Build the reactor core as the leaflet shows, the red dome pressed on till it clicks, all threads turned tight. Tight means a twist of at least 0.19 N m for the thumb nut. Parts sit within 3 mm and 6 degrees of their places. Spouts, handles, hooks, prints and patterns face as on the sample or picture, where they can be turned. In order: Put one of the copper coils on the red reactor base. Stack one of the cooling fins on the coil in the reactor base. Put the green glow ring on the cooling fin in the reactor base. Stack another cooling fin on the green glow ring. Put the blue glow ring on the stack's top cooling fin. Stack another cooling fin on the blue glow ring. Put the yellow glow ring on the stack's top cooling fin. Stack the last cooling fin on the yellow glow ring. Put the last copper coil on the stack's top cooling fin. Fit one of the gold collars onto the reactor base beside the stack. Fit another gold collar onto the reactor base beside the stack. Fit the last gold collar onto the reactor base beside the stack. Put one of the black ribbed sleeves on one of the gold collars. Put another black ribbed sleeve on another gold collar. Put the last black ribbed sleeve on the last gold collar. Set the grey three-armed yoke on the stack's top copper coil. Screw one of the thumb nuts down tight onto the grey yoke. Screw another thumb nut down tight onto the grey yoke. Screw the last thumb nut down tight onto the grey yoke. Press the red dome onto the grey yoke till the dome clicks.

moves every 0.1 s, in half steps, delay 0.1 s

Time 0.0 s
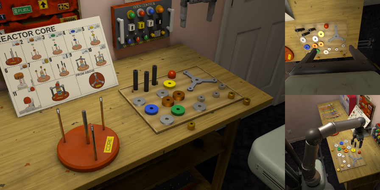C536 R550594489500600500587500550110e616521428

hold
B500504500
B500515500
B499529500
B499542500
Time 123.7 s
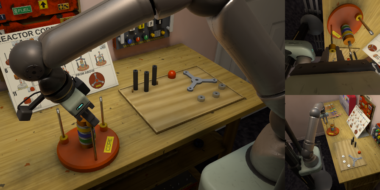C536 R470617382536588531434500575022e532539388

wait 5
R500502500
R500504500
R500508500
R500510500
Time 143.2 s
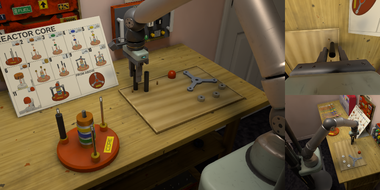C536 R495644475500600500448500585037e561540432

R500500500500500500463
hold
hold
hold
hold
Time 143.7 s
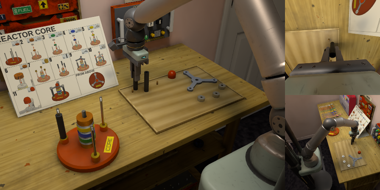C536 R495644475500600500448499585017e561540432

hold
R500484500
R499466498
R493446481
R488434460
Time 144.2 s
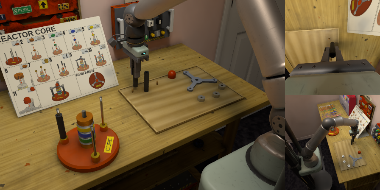C536 R495637474500600500448499586017e563537429

R480438431
R473450412
R471460404
R470466402
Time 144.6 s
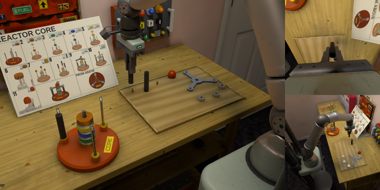C536 R490625456500600501448499585017e564530417

R469470401
R469470399
R469470401
R469470401
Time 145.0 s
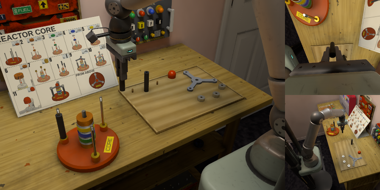C536 R484619433500600501448499586017e564526407

R471472400
R471472400
R469472401
R468470401
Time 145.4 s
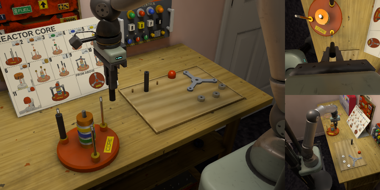C536 R477612411500600501448499586017e562524399

R469470401
R470472402
R472480408
R476488419
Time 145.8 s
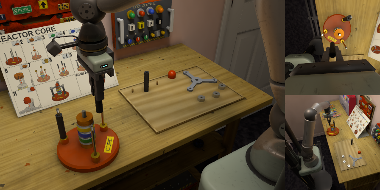C536 R471606389500600501448499586017e558524394

R485500446
R492510471
R496510489
hold
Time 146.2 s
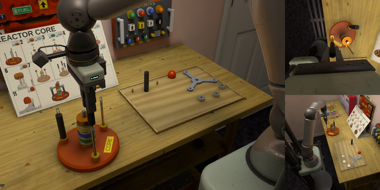C536 R469607381500600500448499585017e556525392

hold
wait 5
R500502500
R500506500
R500510500
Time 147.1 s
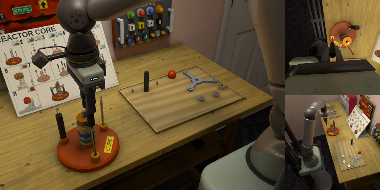C536 R469608381500600500448499585017e556525393

R500510500
R500510500
R500512500
R500512500
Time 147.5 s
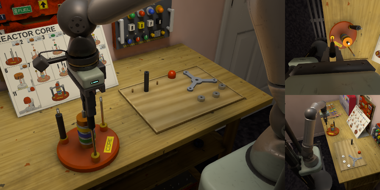C536 R469610381500600500448499586017e555525393

R500510500
R500510500
R500510500
hold
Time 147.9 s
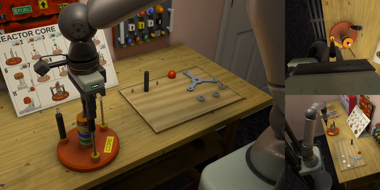C536 R469612381500600500448499585017e554526393

hold
hold
R500512500
R500530500
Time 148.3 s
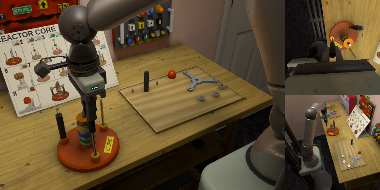C536 R469614381500600500448499585017e554526393

R500556500
R500574500
R500574500
R500564500
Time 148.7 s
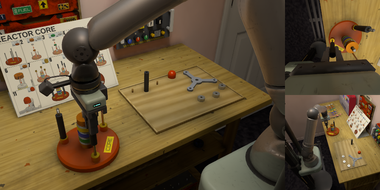C536 R469628381500600500448500585017e549529395

R500546500
R500528500
hold
R500502500500500500514
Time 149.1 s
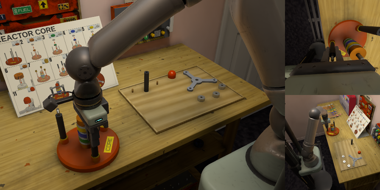C536 R469635381500600500448499585017e546531396

hold
hold
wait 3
R500484500
R501466502500500500506
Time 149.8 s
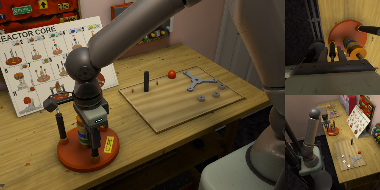C536 R469635381500600500448500586031e546530396

R505438509
R509416520499504498500
R515408537500506500500
R523414553500508500500
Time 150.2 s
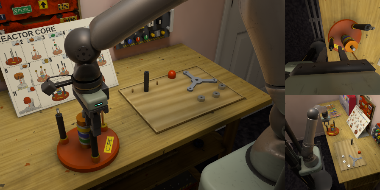C536 R470620384500600500450500586037e555526395

R531432572500510500500
R537452587499512498500
R539472594499512498500
R541488598500510500500
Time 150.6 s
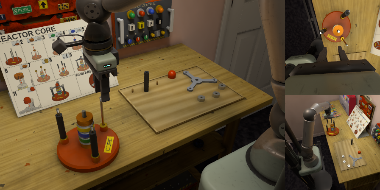C536 R477606401500600500457500590037e565522395

R542500602500510500500
R541510600500512500500
R543518599500512500500
R543524597502510499500
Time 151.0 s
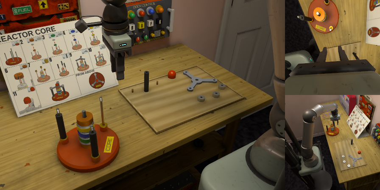C536 R486607424500600500465500594037e569521399

R541528598502510499500
R540530596500510500500
R540534596500510500500
R539536594500512500500
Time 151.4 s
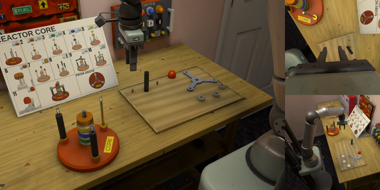C536 R495613446500600500472500596037e570523406

R539540594502512499500
R540546590502510499500
R531552576
R524554557500502500500
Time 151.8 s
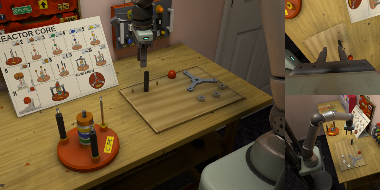C536 R503623466500600500480500598037e569528417

R514544535
R507532514
R501516502
R500504500
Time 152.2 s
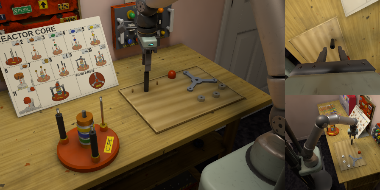C536 R506631472500600500480500598037e567531421

hold
hold
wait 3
R500514500
R500530500e499508515
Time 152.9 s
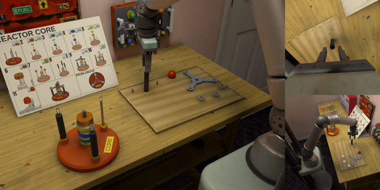C536 R506633473500600500480500598037e567531422

R500546500
R502552499
R502544499
R500526500
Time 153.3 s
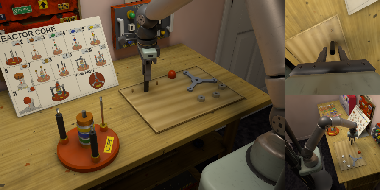C536 R506643472500600500480500598037e565534426

R500510500
hold
R500500500
R500500500500500500463
hold
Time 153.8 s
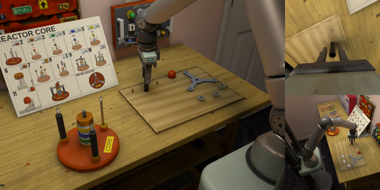C536 R506644472500600500480500598037e565535426

hold
hold
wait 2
R500486500
R497468499
